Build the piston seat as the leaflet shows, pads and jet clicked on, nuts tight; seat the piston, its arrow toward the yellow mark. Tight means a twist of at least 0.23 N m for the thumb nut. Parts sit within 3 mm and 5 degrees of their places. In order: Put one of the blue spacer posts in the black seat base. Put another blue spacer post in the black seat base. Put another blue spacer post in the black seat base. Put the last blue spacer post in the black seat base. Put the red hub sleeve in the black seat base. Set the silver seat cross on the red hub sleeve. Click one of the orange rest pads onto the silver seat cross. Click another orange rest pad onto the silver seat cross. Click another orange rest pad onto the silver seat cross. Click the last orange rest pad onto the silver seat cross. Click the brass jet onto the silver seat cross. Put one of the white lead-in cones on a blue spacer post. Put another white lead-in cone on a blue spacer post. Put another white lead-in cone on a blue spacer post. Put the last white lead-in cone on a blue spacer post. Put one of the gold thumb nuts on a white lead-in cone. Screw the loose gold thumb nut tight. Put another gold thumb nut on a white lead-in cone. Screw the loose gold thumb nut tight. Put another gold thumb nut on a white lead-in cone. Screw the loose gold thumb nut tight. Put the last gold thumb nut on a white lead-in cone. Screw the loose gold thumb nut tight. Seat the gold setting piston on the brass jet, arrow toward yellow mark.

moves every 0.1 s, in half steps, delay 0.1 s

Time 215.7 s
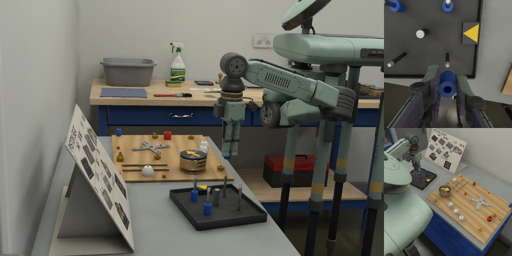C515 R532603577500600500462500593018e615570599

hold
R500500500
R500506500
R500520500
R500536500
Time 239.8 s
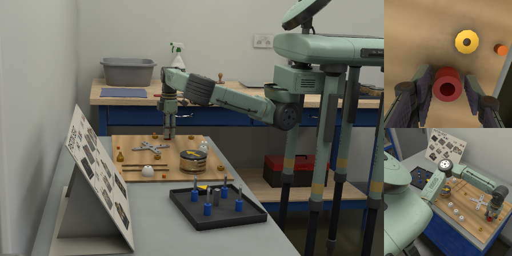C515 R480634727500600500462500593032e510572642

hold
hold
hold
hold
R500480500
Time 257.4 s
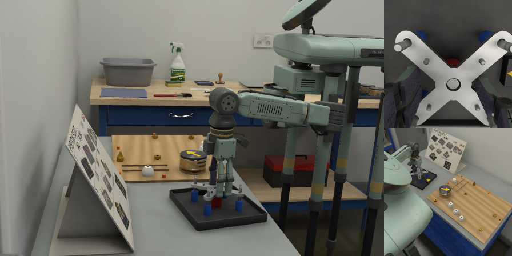C515 R526626559500600500463500593064e607580594

R500512500
hold
hold
R500500500500500500514
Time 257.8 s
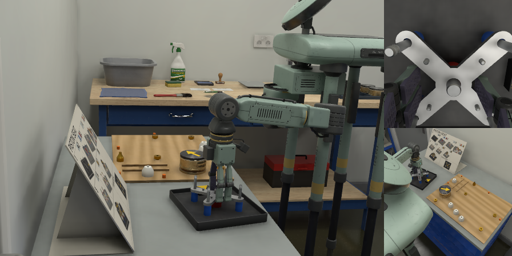C515 R526630559500600500463500593064e608581594

hold
hold
hold
hold
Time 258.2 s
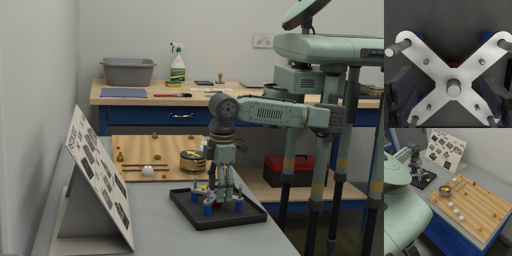C515 R526630559500600500463500593078e608581594

hold
R500480500
R500456500
R498428501e490462507
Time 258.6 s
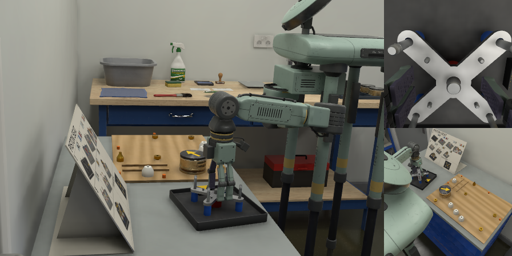C515 R526625559500600500463500593078e607579595

R496416505500500500460e483454507
R486422518500500500460e480458507
R473448534500502500460e478472504
R455478557500504500460e473484500
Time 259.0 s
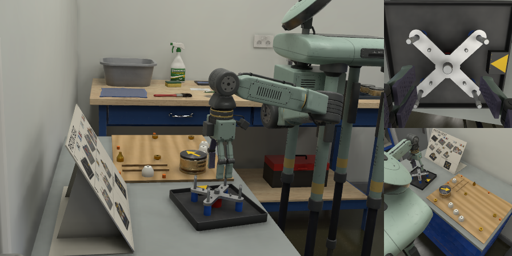C515 R523611563500600500463500593068e604572596

R440498578500504500460e466490497
R431508589500506500467e459496495
R430510591502506499500e452496495
R428510592502506499500e446494497
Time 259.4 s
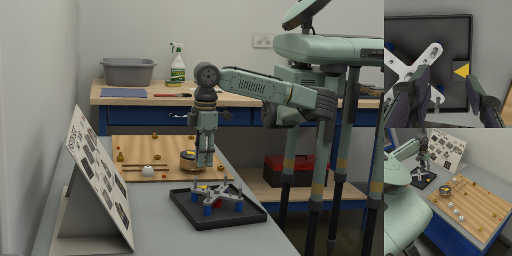C515 R510611579500600500467500594033e596570595

R428510592500506500500e443494500
R430510591501506502500e441496501
R429510593501506502500e435496503
R434510585501504502500e435494505
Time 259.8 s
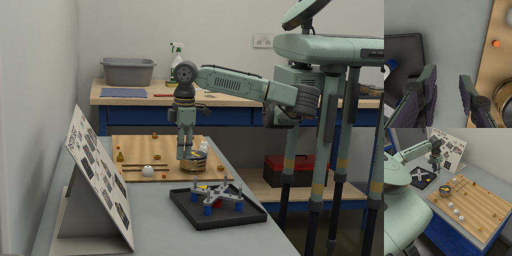C515 R497613596500600500470500596027e587569595

R439510579500504500500e434496508
R453508561500504500500e449498508
R467504544
R484502522501502502500
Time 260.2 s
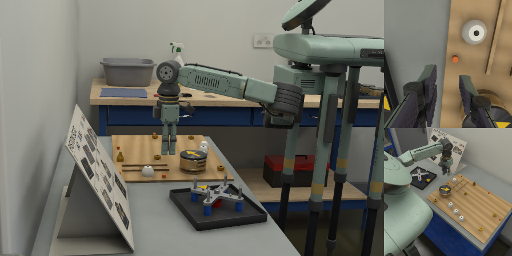C515 R484615611501600499473501596027e572568597

hold
hold
hold
hold
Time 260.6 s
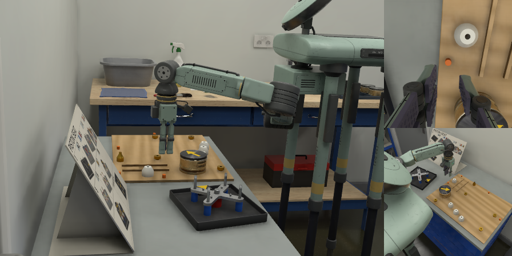C515 R484615612500600500474500597027e572568597

R500512500
R500528500
R501544502
R501550502
R501546502e504514495
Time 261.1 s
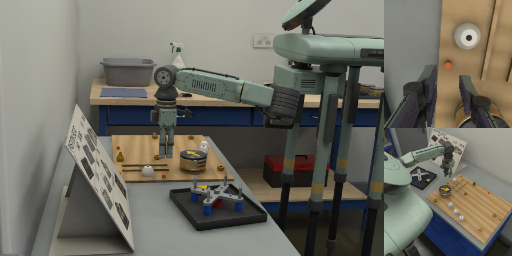C515 R484621613500600500474500597027e572572595

R501534502e502510496
R501516502e502504499
hold
hold
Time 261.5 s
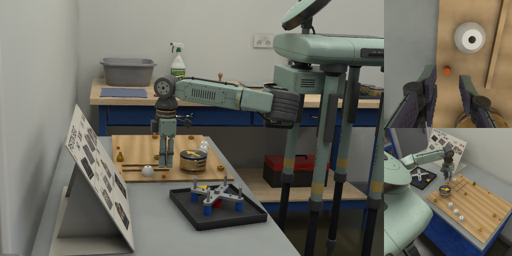C515 R484627613500600500474500597027e572573595

hold
hold
hold
R502514499
R502530499
